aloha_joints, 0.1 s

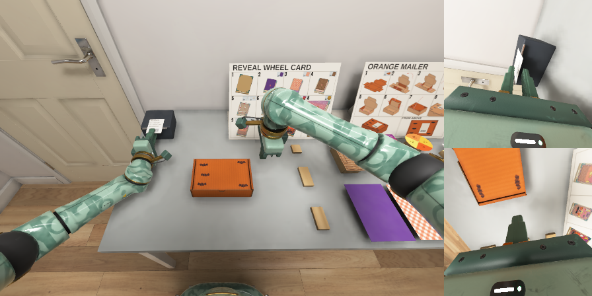R joints 66 28 -66 96 100 -119 7, 504 -133 122, 7 1 -100, 100 3 7, 0. L joints 34 35 -55 79 -49 -45 34, 640 271 77, 99 4 -10, -10 0 -100, 16. Torso joints 312. Base. Head 0 51. Camera 153 0 592, 63 0 -78, 0 -100 0
[0.590, 0.614, -0.956, 1.387, -0.856, -0.783, 0.586, 0.15, 1.147, 0.495, -1.148, 1.671, 1.740, -2.083, 0.129, 0.00, 0.312, 0.000, 0.000, 0.000, 0.001, 0.889]

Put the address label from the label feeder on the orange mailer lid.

[0.603, 0.601, -0.957, 1.355, -0.885, -0.770, 0.610, 0.00, 1.173, 0.512, -1.125, 1.537, 1.815, -2.101, 0.005, 0.00, 0.312, 0.000, 0.000, 0.000, 0.001, 0.889]
